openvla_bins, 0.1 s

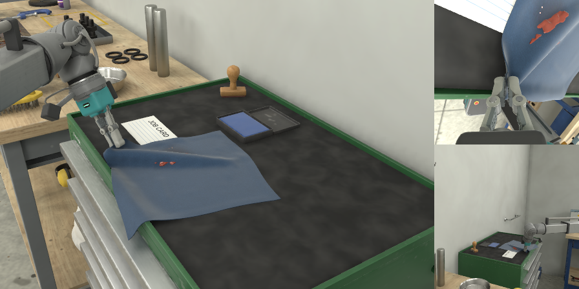R -189 -6 860, 41 88 22, 75 -19 -63, 2. Camera 448, -1 -87 -49

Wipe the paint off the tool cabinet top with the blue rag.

128 128 128 128 128 128 104
